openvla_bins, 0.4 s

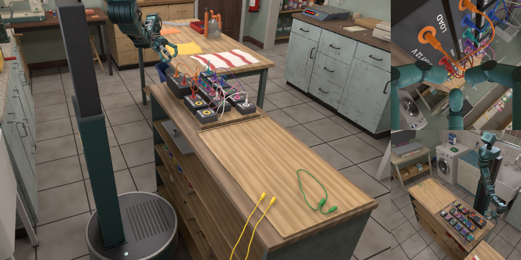R -130 -409 1824, 64 77 -1, 57 -49 -66, 24, tips 0 -21 137, 18 10 136, -18 10 136. Base. Camera 1717, 1 -84 -54

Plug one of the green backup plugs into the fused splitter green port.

128 115 120 134 154 121 49 128 127 128 129 128 128 127 128 128 128 128 128
